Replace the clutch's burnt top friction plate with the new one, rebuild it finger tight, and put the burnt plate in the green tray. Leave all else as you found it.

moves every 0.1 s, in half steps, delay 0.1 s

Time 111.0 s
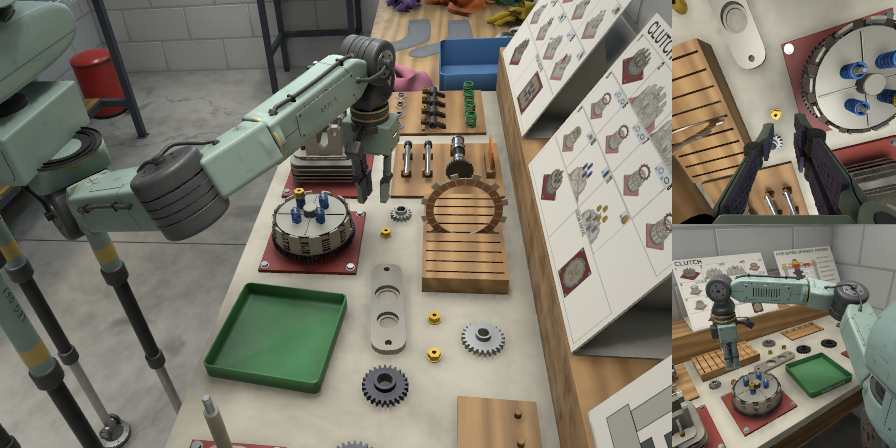C538 R501646461500600500413500550025e440595395

R443478506500610502500e477488484
R443478506500612502500e476490482
R443480506500610500500e478494482
R443482506500610500500e477488486
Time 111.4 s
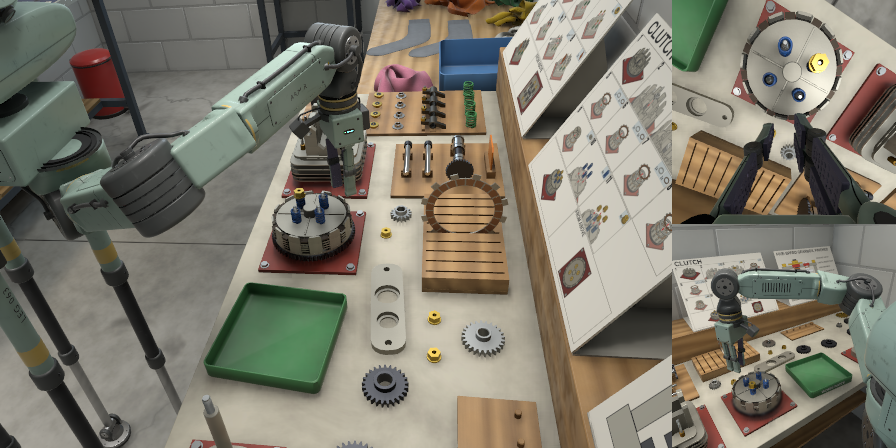C538 R487640462500600500486500599025e433591390

R443482506501612502500e472484487
R443482506501610502500e478490488
R442482508502610500500e483500485
R453498507500594500500e494512484
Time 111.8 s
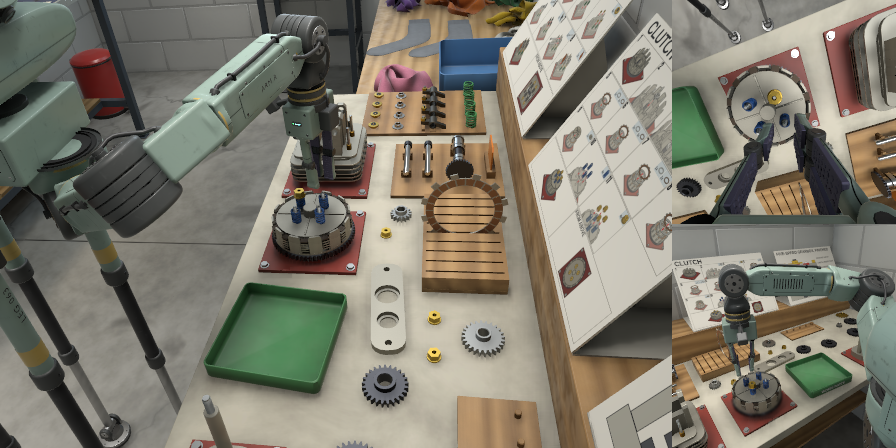C538 R476636464500600500555500584025e428589388

R464524503500570502500e504528484
R481542501500540502500e505526487
R492542500501518502500
R498528501
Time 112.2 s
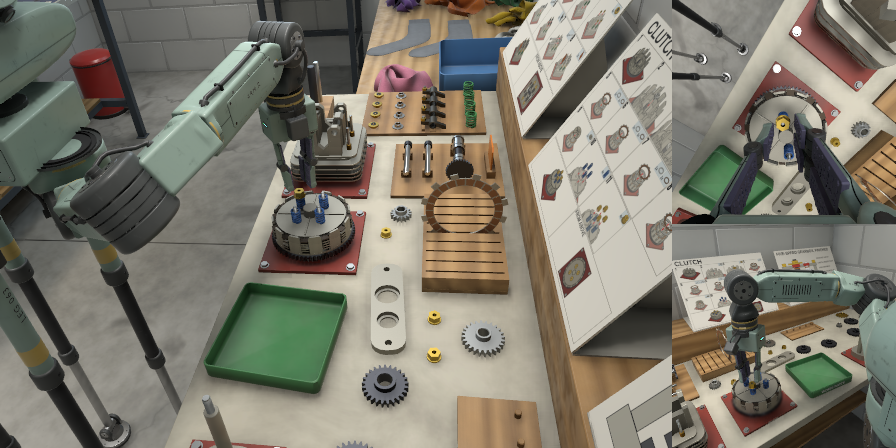C538 R468640464500600500589500545025e428593385

R500514500500500500500
R502502500
hold
hold
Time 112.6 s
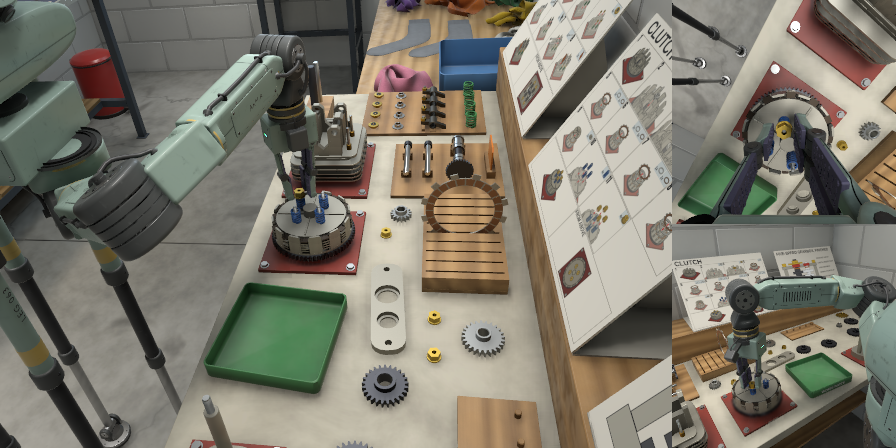C538 R468644465500600500590500543025e428594384

R500500500500500500475
hold
hold
hold
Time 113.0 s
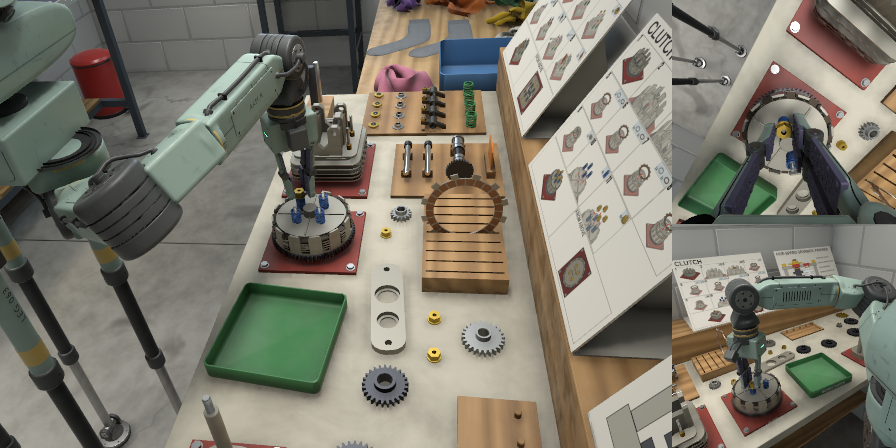C538 R468644465500600500590500543018e428594384

hold
hold
hold
hold
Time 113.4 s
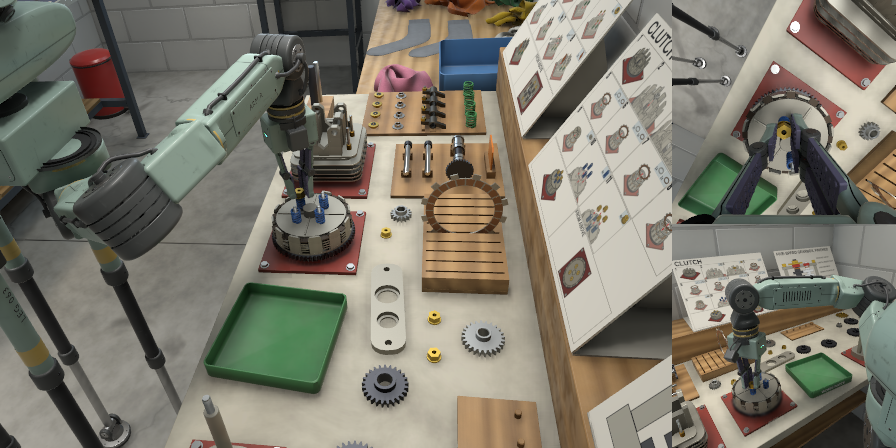C538 R468644465500600500590500543016e428594384

R500500500500474500500
R500500500500428500500
R500500500500394500500e528552497
R500500500500384500500
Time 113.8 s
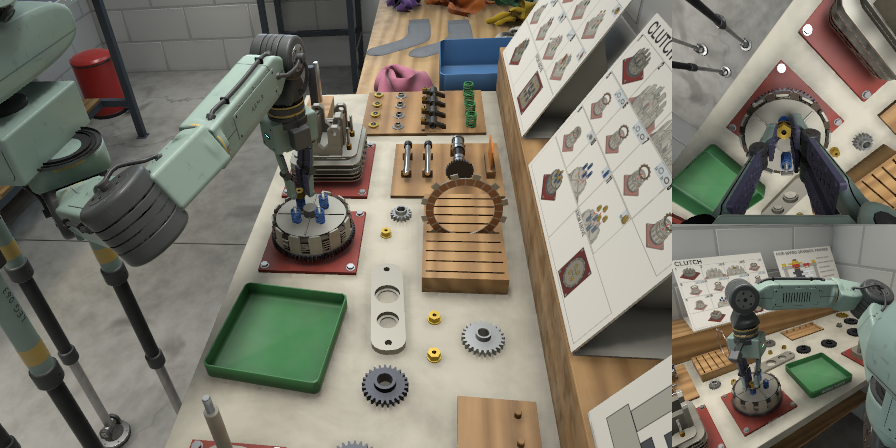C538 R468644465500600500577500563016e431598384

R500500500500382500500e513524499
R500500500500384500500e502502500
R500500500500382500500e500500500
R500500500500384500500e496492501
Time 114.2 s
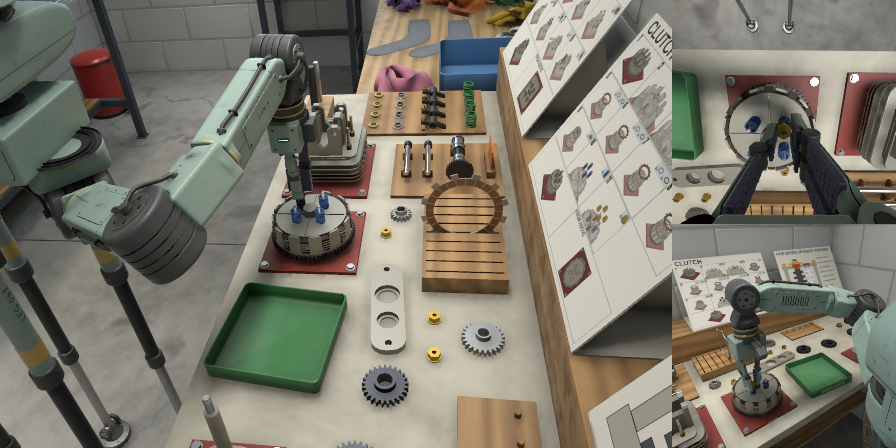C538 R468644465500600500492500600016e434605384

R500500500500382500500e500500500
R500500500500384500500e502504500
R500500498500384500500e500502500
R500500498500384500500e500502500
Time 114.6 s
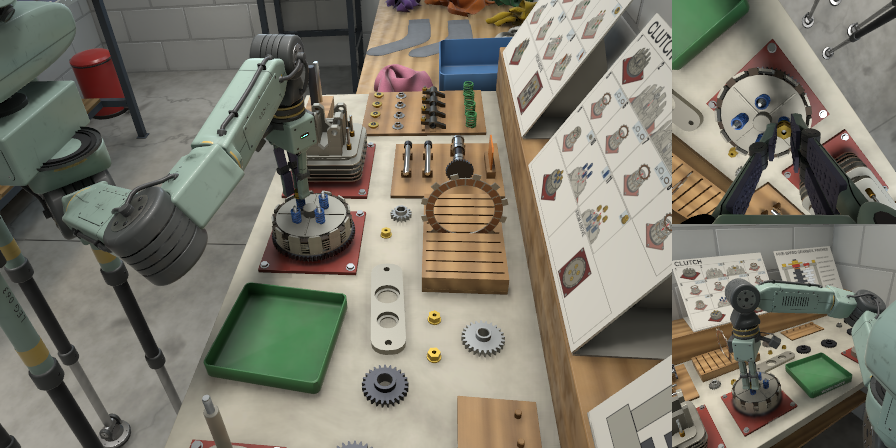C538 R468644465500600500419500558016e434604384

R500500498500382500500e498494501
R500500500500382500500e500496502
R500500500500384500500e502502500
R500500500500382500500e502502500
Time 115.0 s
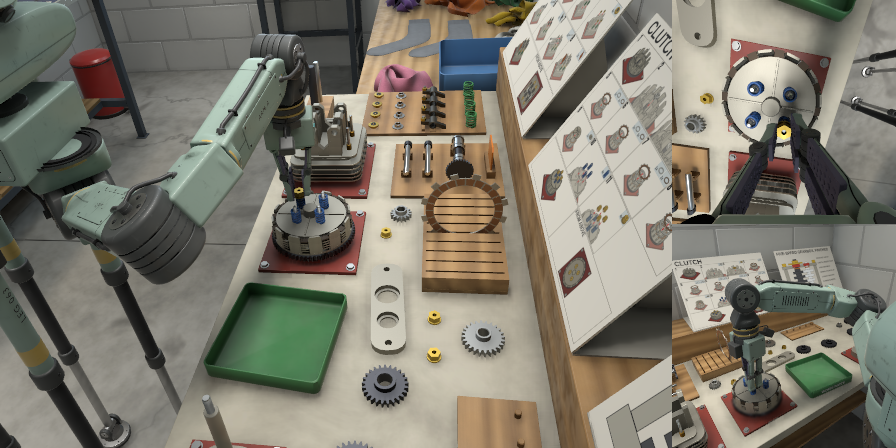C538 R468644465500600500403500476016e434604384

R500500498500382500500e500500500
R500500498500382500500e498498500
R500500498500382500500e498498500
R500500500500382498500e502504500
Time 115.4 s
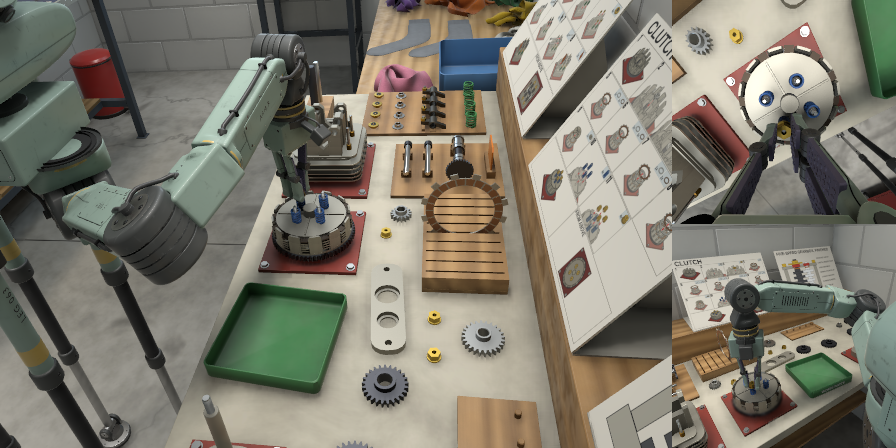C538 R468644465499600500446500416016e434604384

R500500500500384498500e500500500
R502500500500380500500e500498500
R502500500500382500500e500500500
R500500500500382500500e510520500
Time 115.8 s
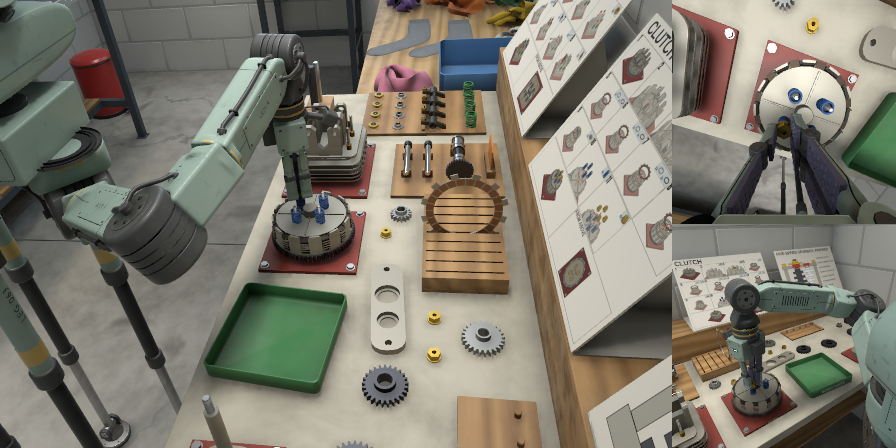C538 R468644465500600500530500405016e434604384

R500500500500410500500
R500500500500456500500
hold
hold
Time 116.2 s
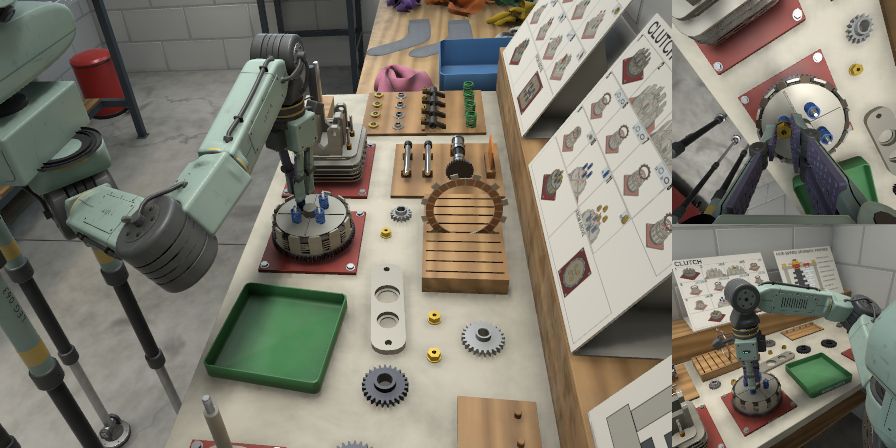C538 R468644465500600500580500440016e436609384

R500500500500548500510e486476497
R500500500500598500507e474452496
R500500500500618500500e467442498
R502498500500618500500
